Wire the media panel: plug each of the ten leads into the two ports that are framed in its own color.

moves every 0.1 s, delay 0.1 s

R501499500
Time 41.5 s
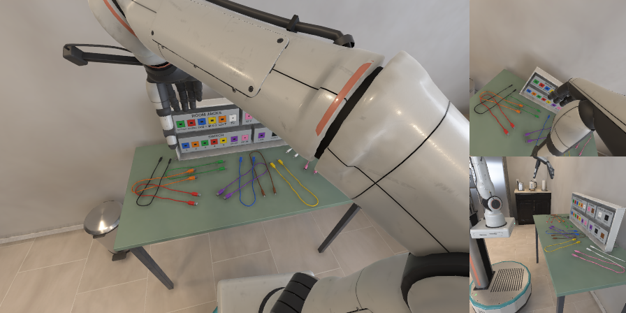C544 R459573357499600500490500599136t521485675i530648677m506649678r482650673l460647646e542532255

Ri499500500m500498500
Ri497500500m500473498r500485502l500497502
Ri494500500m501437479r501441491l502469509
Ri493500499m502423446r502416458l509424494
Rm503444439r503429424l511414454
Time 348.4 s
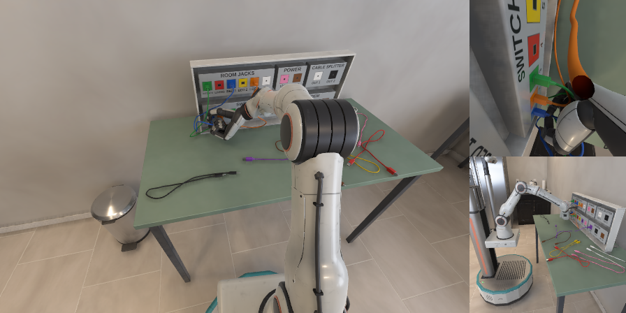C544 R466620431404500527500600499000t523560652i527573654m510564589r485561579l469559572e533548313

R501499507t507529481
R505499508
R506499508
hold
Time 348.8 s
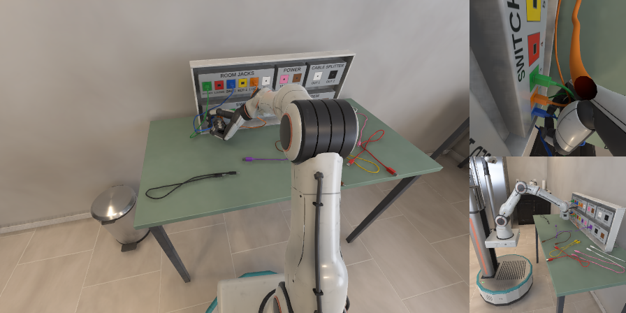C544 R466621431404500527500600499000t522560653i527573654m510564589r485561579l469559572e533548313

hold
R502499503
R501499499
R501499499t506520487i504481487m499500503r500499502l501499502
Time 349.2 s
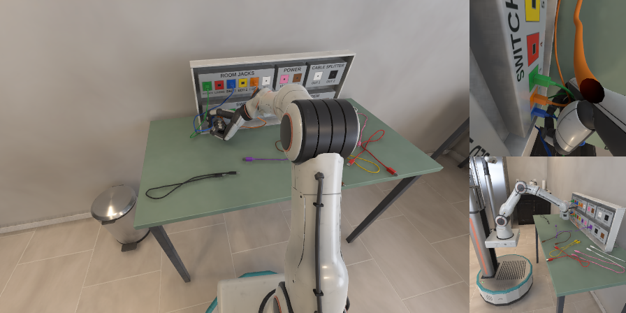C544 R466621430404500527500600500000t522560653i527572654m510564589r485561579l469559572e533548312

Rt503502497i500499497m499498510r500499506l501498504
Rt502489502i498513502m500497512r501495510l501497510
Rt502487502i497515503m500499512r500497511l501498506
Rt501485503i497516504m500501509l500499503
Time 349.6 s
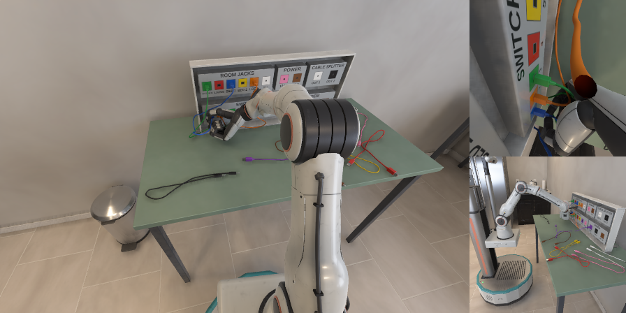C544 R466621430404500526500600500000t524552654i526582656m509561601r486556589l469556580e533548312

R500499499t500493501i498510502m499501506r500500503l500500502
Rt500499500m499501505r500501502
R501499498t500500499i500504500l501500502
R507499492t500498500i500504499m500501502l501500502
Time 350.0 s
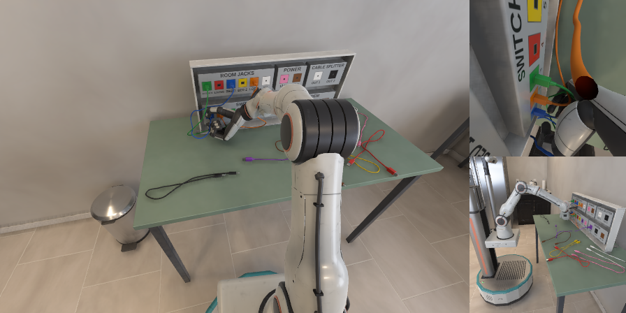C544 R466621430403500526500600500011t524545654i524593658m508562607r486557593l469556582e533548312

R513498485
R516497474i500498499m500501500l500499502
R515497464i500496500m500500498
R513496458t500499500
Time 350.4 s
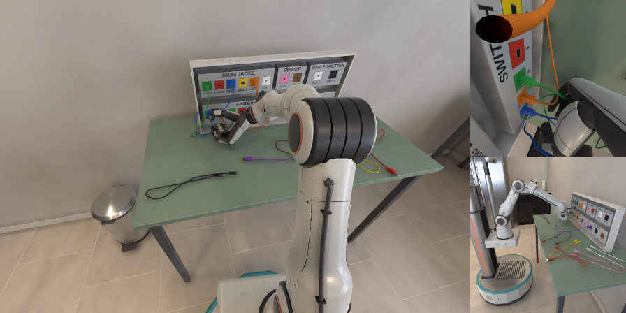C544 R472620419403500526500600500014t524543655i524593657m509563607r486557594l469555584e535542303

R511496457i500497500m500499498l501500500
R509496459
R507496465
R507497471
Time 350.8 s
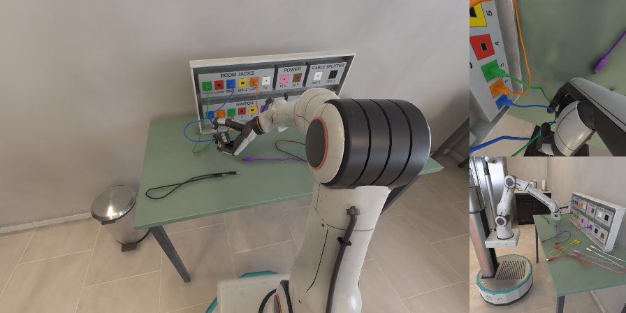C544 R476619404404500527500600500013t524542655i525591657m509561605r486557594l470555584e536537292

R505497477
R503498487
R501499495
hold
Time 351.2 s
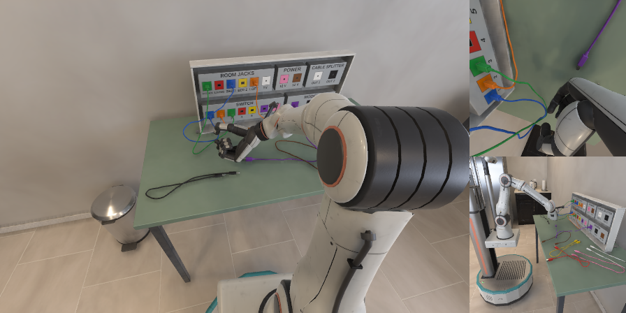C544 R478618396404500526500600500012t524542655i525591657m509561605r486557594l470555584e536535284

hold
hold
hold
hold
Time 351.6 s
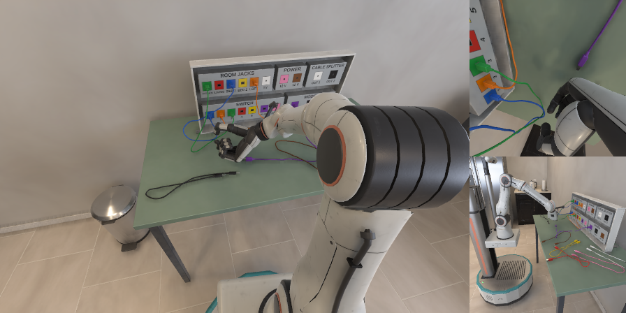C544 R478618397403500526500600500012t524542655i525591657m509561605r486557594l470555584e536535284

hold
R503496486
R507493474500499499500
R512492473502495495500
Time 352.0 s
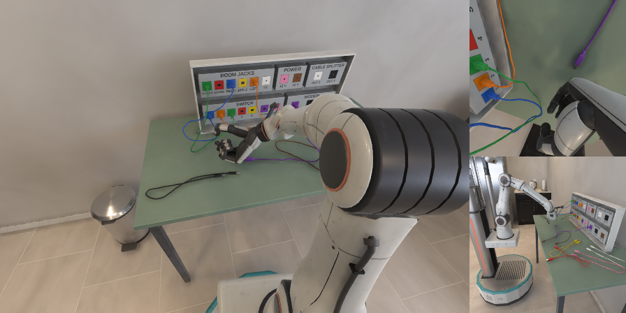C544 R479617391403501525501600500012t524542655i525591657m509561605r486557594l470555584e536533279

R516495479503491490500
R517498489504488487500
R515500497505487486500
R514502500506487486500
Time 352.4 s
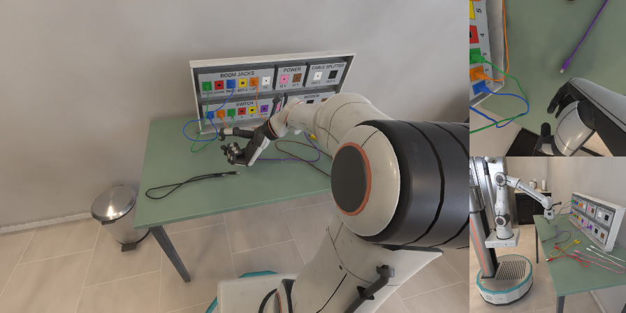C544 R485616385402514513515599506012t524542655i525591657m509561605r486557594l470555584e536533275

R514502500506487486500
R514502500507487487500
R513502500508487487500
R513501499508488488500
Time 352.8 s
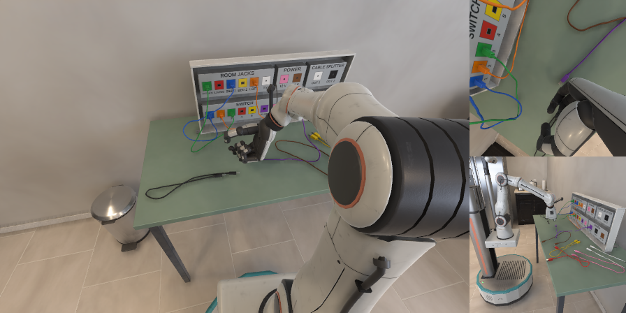C544 R492619384407536495534591523012t524542655i525591657m509561605r486557594l470555584e536533277

R513501499509488488500
R513502499510488489500
R512502498510488489500
R513502498510488489500
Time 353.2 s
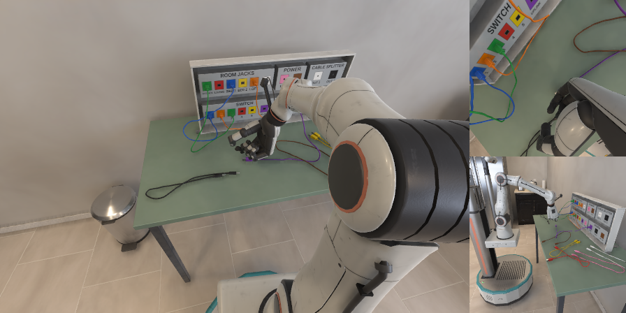C544 R498621383416552485542580542012t524542655i525591657m509561605r486557594l470555584e536533275

R513502498511488490500
R512502498512488491500
R512502497512488491500
R513502497512488492500
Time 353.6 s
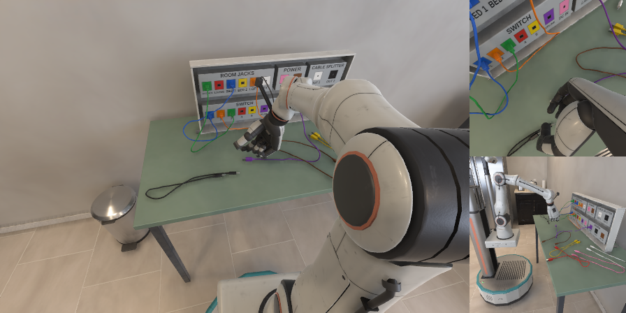C544 R504622382426565481543567561012t524542655i525591657m509561605r486557594l470555584e536532272

R513502497512488493500
R513503497513488493500
R513503496514488493500
R512503496514488494500
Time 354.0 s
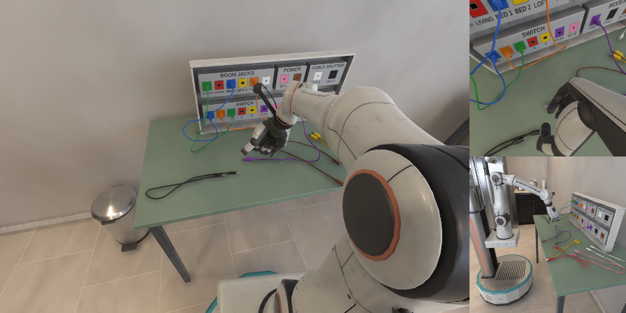C544 R511625381439577482535546581012t524542655i525591657m509561605r486557594l470555584e536532264

R512503496514488495500
R513503496514488496500
R514503496514489497500
R514504496514489498500
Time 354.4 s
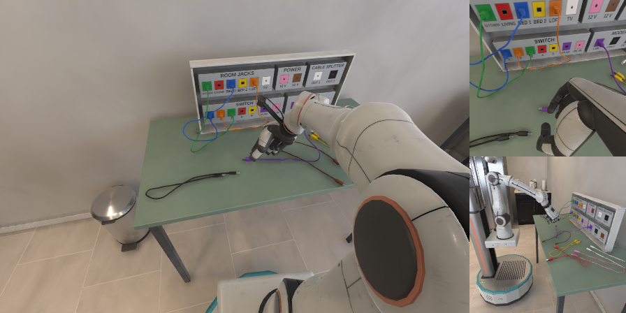C544 R517626380447584489521526594012t524542655i525591657m509561605r486557594l470555584e535532258

R513504496514488499500
R512504498514488499500
R511505501513489499500
R506507510510492500500
